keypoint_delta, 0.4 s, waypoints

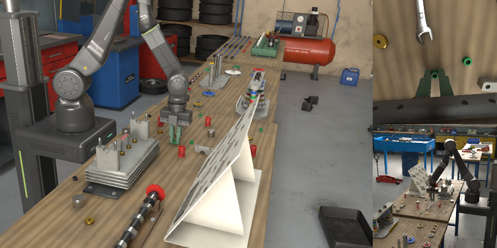R -12 565 1158, 0 100 -1, 96 0 -28, 14. Base. Camera 1400, 2 40 92, 100 -5 0

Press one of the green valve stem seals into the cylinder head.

R499470498513499495487499503 B500500500
